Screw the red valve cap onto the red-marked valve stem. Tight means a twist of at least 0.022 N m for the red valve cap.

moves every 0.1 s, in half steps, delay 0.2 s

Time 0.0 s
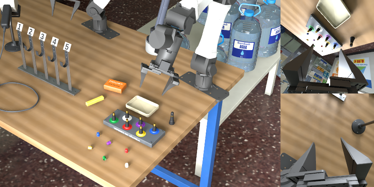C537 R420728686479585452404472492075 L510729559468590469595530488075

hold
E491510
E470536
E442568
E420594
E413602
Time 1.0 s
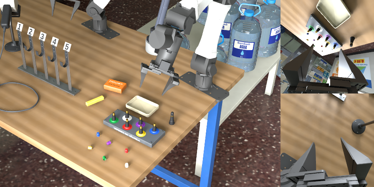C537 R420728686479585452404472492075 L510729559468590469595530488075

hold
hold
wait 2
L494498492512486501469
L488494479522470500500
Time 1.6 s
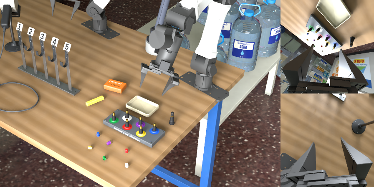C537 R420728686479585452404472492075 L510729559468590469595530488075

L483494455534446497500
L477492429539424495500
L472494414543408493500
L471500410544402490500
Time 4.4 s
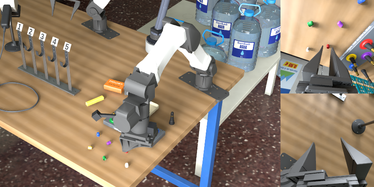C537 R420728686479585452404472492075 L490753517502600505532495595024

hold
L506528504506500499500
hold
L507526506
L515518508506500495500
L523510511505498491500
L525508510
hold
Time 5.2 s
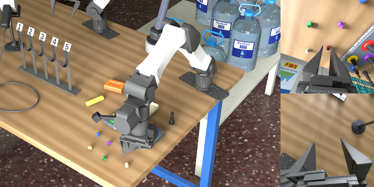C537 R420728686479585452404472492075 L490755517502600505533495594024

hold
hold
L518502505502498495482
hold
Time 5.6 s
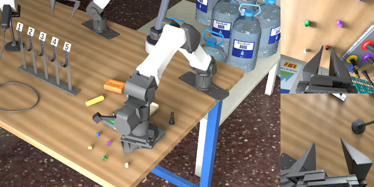C537 R420728686479585452404472492075 L491755518503600506532494594024

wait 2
L513496505
L504470509499498498500
L494436512497498499500
L487400519497498504500
L482366528500498509500
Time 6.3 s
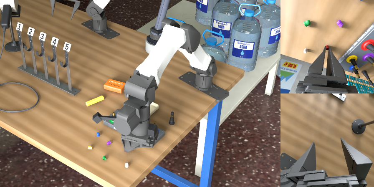C537 R420728686479585452404472492075 L491755518504600506532494594009

L480362547498496510500
L482378570499496507500
L480414589494494505500
L476452593490494502500
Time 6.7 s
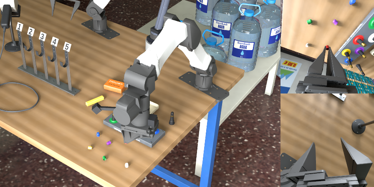C537 R420728686479585452404472492075 L490745520502600506532494595009

L484486596491496500500
L489504580
L498510556489498501500
L505510539492498502500
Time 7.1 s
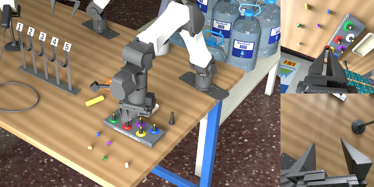C537 R420728686479585452404472492075 L488738535503600505532494594009

L506504522492498502500
hold
hold
hold
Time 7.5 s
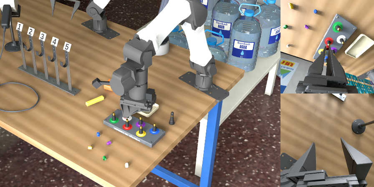C537 R420728686479585452404472492075 L490741542504600505532494594009

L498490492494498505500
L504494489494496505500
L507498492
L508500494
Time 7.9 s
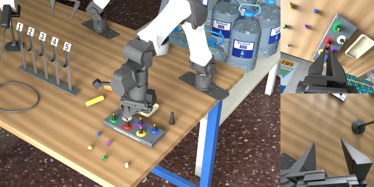C537 R420728686479585452404472492075 L490741542504600505532494595009

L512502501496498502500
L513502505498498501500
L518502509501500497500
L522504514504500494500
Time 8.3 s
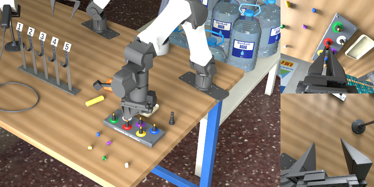C537 R420728686479585452404472492075 L490743542504600505531494595009

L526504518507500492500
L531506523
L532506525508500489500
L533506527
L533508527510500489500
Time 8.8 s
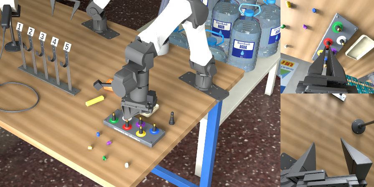C537 R420728686479585452404472492075 L491743542503600505531495595009

L529512524
L520522515509500491500
L513534505507500492500
L511538504
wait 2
L520530508510498489500
L525520510511498486500
L527512511510498489500
L530506512506498490500
L533504513
L536504516506498490500
hold
L533508518
L523520511
L513532505507500492500
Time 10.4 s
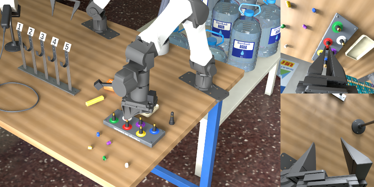C537 R420728686479585452404472492075 L491743543503600505531495595009

L510534502
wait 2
L520526510512500488500
L527518514515498484500
L530512517513500485500
L534506519509500487500
L537504522
L539504526509500487500
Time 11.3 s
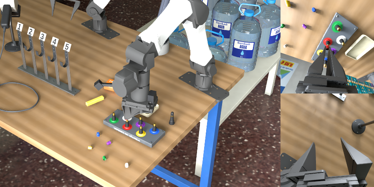C537 R420728686479585452404472492075 L491743543503600505531494595009

L539506526
L536510525
L522522514508500489500
L511532504506500493500
L507536501
hold
L508536503506500493500
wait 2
L507518501
L503504501506500495500
L500500496
L497496493505500497500
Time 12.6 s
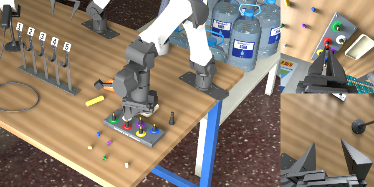C537 R420728686479585452404472492075 L491743543503600505531494595009

L496492491498500501500
L496486491494500505500
L497490495494500505500
L499492498
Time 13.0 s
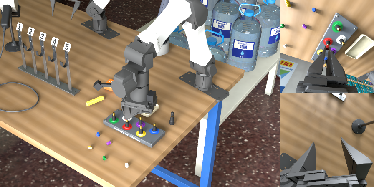C537 R420728686479585452404472492075 L490743542504600506531493595009

L503496501496500502500
L510502506499500498500
L517502512501500497500
L521502517502500495500
L526504521506500493500
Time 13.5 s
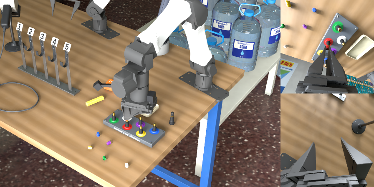C537 R420728686479585452404472492075 L490743542503600506531494595009

L527504525507502492500
L530504526508502489500
L532504529
L532506529510502489500
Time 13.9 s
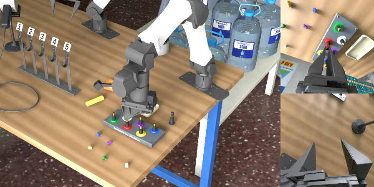C537 R420728686479585452404472492075 L491743542503600505531494595009

L528510527
L521522517509500491500
L512534507507500492500
L512536506
L510536506
L512536507507500492500
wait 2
L520528515512500488500
L528522522516500483500
L533514528515500484500
L538508533513502485500
L542506538513502485500
L547506542516502483500
L547508542
L543510539
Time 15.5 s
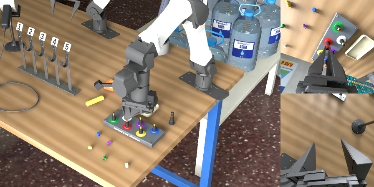C537 R420728686479585452404472492075 L491743543503600505531494595009

L526522521510502489500
L509534505506500493500
L505536502
hold
L506536504506500493500
hold
L509536505
L511534504
L519530502508498489500
L527524501508498485500
L534526502508498483500
L539528504507498481500
L540524501503498483500
L540520496501496484500
L540520496
L537522498501498484500
L520528504503500488500
L502534510506502493500
L499536512
L499536512
L502536510506502493500
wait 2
L499518507506502495500
L496504506
L494498501
L490496498503502496500
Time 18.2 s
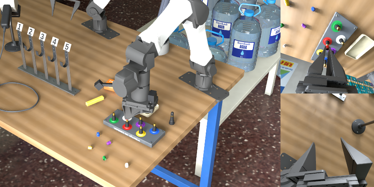C537 R420728686479585452404472492075 L491743543503600505531494595009

L490490494498500501500
L491486495494500505500
L495488498494500505500
L497490499
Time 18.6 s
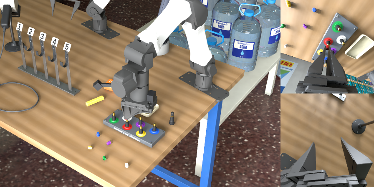C537 R420728686479585452404472492075 L490743542504600506531493595009

L502496504496500502500
L509502509499500498500
L516502515501500497500
L520502519504502494500
L525504524506502493500
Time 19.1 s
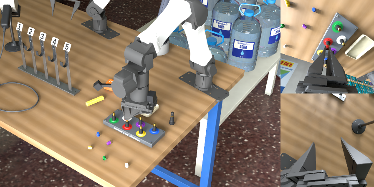C537 R420728686479585452404472492075 L490743542504600506531493595009

L529504528508502489500
L532504531
L532506531510502489500
L532506531
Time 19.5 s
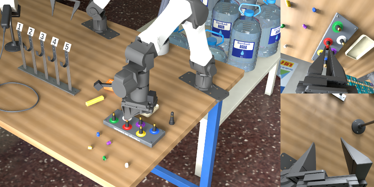C537 R420728686479585452404472492075 L491743543503600506531494595009

L529510528
L517522516509502491500
L507534506506500493500
L504536505
hold
L507536506
hold
L510536506
L519530511510500489500
L529524515515500484500
L534516521512500483500
L539510526510500484500
L543508530510502484500
L547508533512502483500
L548508535514502482500
L542512533
L521522517508502489500
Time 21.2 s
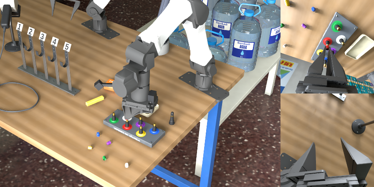C537 R420728686479585452404472492075 L492743543504600506531493595009

L504532505505500496500
L500534500
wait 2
L491526495501500497500
L481516487496502502500
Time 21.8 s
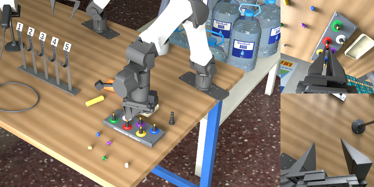C537 R420728686479585452404472492075 L491744543504600506531493595009

L478514482495502503500
L478512477493500503500
L477512475
L476512474
L476514474492498506500
L479516475
L490518487495500503500
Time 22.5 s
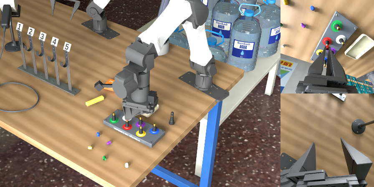C537 R420728686479585452404472492075 L491744543504600506531493595009

L500518500499500498500
L504518503
hold
L504518503
hold
L504518503501508497500
L511514504504548500500
L518512505510596502500
L520510508512640503500
L519510513514670502500
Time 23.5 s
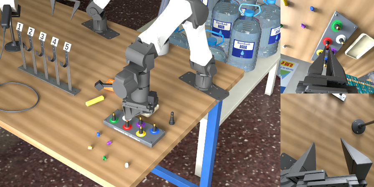C537 R420728686479585452404472492075 L491744543504600505536494593009

L519510513514686502500
L520510510515692504500
L522510505515694504500
L521510499515696504500
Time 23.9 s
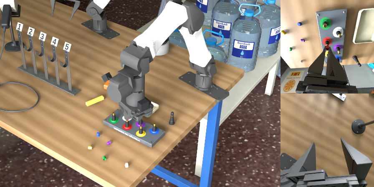C537 R420728686479585452404472492075 L491743543504600505585494552009

L518512496514696502500
L515510490512696503500
L509506487507696506500
L505500482502696508500
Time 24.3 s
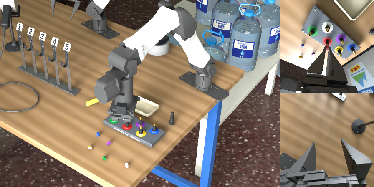C537 R420728686479585452404472492075 L491743543504600505597498474009

L499500479500696509500
L493500477500698509500
L490500478500698509500
L486500480499700512500
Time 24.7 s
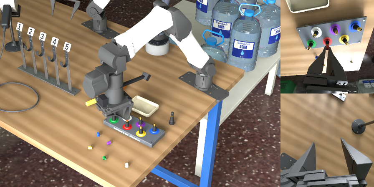C537 R420728686479585452404472492075 L491743543504600504547502412009

L481500483499700512500
L478502486500700513500
L474502492502700514500
L474502497503692516500
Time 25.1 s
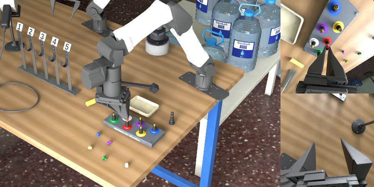C537 R420728686479585452404472492075 L491743543504600504467505406009

L484502494504656514500
L497500493503612512511
L498496492501568511500
L499492494500526509500
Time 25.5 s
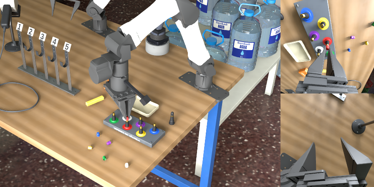C537 R420728686479585452404472492075 L491744543504600505411506455009

L502492504501466502500
L501494517500412496500
L506494517498364490500
L510496511496332486500
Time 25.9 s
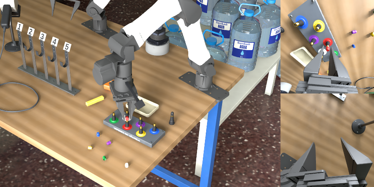C537 R420728686479585452404472492075 L492745543504600506405506469020

L510504511496316482500
L512508516498308481500
L507506519498306481500
L504502518497304484500
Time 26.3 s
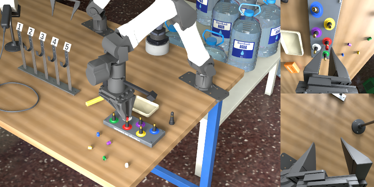C537 R420728686479585452404472492075 L491743542503600505443506418020

L500502513498302486500
L493502512498302487500
L486496507498302492500
L480492500496302497500
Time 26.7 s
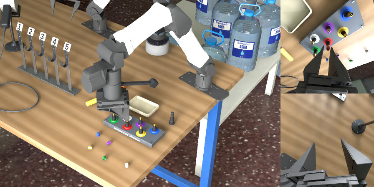C537 R420728686479585452404472492075 L491743543503600506521505402020

L476492496496302497500
L475494490496302497500
L476494487496300497500
L480496485496300497500
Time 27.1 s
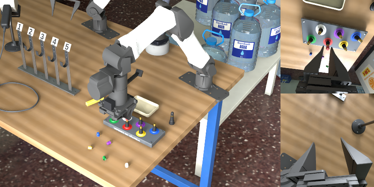C537 R420728686479585452404472492075 L491743543502600505586501449020

L483488484495300498500
L483482479493300499500
L488480475488300497500
L492484475485308496500
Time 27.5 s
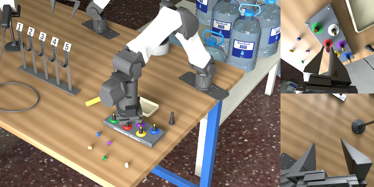C537 R420728686479585452404472492075 L490745543503600507595495529020

L497490484487346495500
L501492493487392495500
L500492496489434496500
L499490498
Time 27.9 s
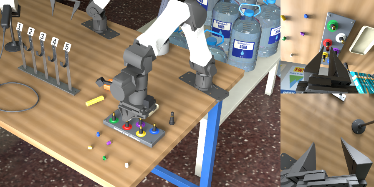C537 R420728686479585452404472492075 L490744543502600505548494587020

L495490498494482501500
hold
hold
L497488499
